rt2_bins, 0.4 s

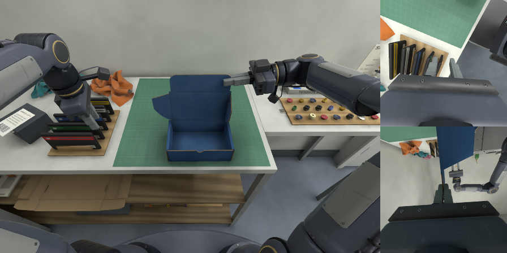R 508 -112 1058, 0 99 -17, -100 0 0, 2. L 420 285 980, 8 -3 -100, -96 -28 -7, 30. Base. Head 0 49. Camera 50 0 1379, 66 0 -75, 0 -100 0

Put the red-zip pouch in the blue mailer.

0 128 128 128 128 128 128 254 129 208 118 133 141 72 179 128 128 128 128 128
